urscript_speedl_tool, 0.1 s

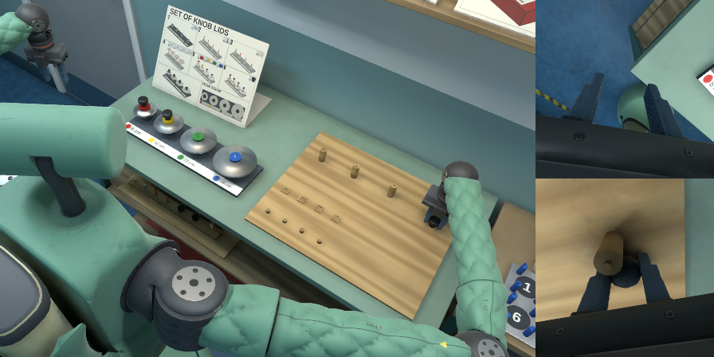R 538 1098 754, 0 100 0, 82 0 -57, 33. L -644 942 1173, 0 100 0, 99 0 -10, 48. Base. Camera 1124, 3 77 64, 100 -4 0

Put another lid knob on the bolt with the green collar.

speedl(in_tool([0.000, 0.000, -0.059, 0.00, 0.00, 0.00]), a=5) # right
rq_move(185) # right
speedl(in_tool([0.000, 0.000, 0.000, 0.00, 0.00, 0.00]), a=5) # left
rq_move(143) # left
set_base([0.000, 0.000, 0.00])
